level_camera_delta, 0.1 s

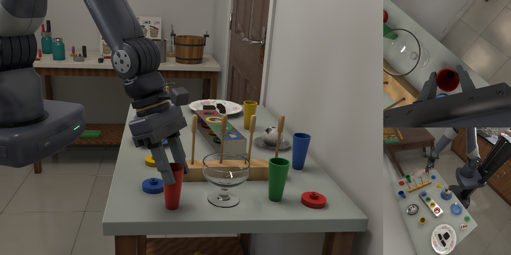R -18 320 654, 35 92 -19, -48 0 -88, 41. Camera 395, 1 33 94, 100 -4 0

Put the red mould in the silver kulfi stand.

R499500499500500500496
